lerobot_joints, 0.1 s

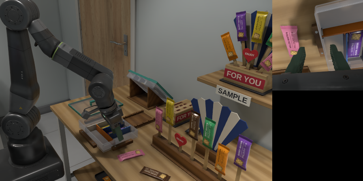R joints 37 16 105 9 45 -36, 354 -275 70, 26 -5 -97, 13 99 -2, 48. Torso joints 300. Base. Camera -69 -975 628, 54 74 -41, 81 -59 1
{"j1.pos": 37.5, "j2.pos": 16.5, "j3.pos": 105.4, "j4.pos": 9.3, "j5.pos": 44.8, "j6.pos": -36.1, "grip.pos": 44, "t1.pos": 300.0, "forward.pos": 0.0, "left.pos": 0.0, "turn_left.pos": 0.0}

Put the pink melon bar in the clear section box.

{"j1.pos": 46.9, "j2.pos": 18.6, "j3.pos": 103.5, "j4.pos": 19.0, "j5.pos": 41.0, "j6.pos": -49.0, "grip.pos": 44, "t1.pos": 300.0, "forward.pos": 0.0, "left.pos": 0.1, "turn_left.pos": 0.0}
